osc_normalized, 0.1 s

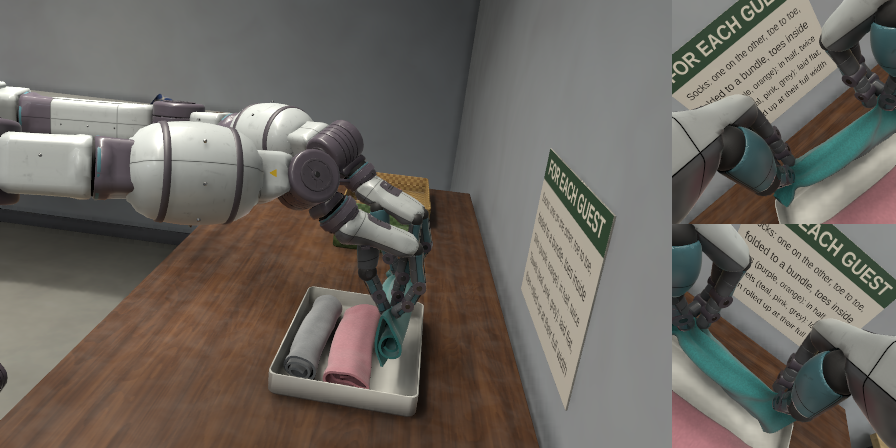R 1101 -138 952, 20 -1 -98, 97 12 20, 0, tips 21 42 154, 29 62 154, 6 61 153. L 1108 25 953, 20 -1 -98, -96 19 -20, 0, tips 22 -46 154, 30 -65 155, 6 -65 154. Base. Camera 1093 -1069 1402, -10 94 -33, 99 14 9

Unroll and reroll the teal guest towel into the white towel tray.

[-0.045, -0.002, 0.064, 0.000, 0.000, 0.000, 1.00, 0.000, 0.000, 0.000, 0.000, 0.000, 0.000, 0.000, 0.000, 0.000, -0.043, -0.001, 0.065, 0.000, 0.000, 0.000, 0.99, 0.000, 0.000, 0.000, 0.000, 0.000, 0.000, 0.000, 0.000, 0.000, 0.000, 0.000, 0.000]
